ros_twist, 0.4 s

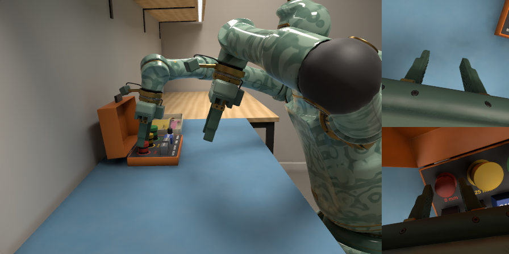R 695 66 847, 23 0 -97, 0 -100 -1, 45. L 492 236 917, 32 3 -95, 7 -100 -1, 53. Base. Camera 467 864 1087, 10 -96 -24, -99 -10 -3

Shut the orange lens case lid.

right_twist: {linear: {x: -0.024, y: -0.009, z: 0.147}, angular: {x: 0.00, y: -0.15, z: 0.02}}
right_gripper: {position: 0.062}
left_twist: {linear: {x: 0.000, y: 0.000, z: 0.000}, angular: {x: 0.00, y: 0.00, z: 0.00}}
left_gripper: {position: 0.053}
cmd_vel: {linear: {x: 0.000, y: 0.000}, angular: {z: 0.000}}
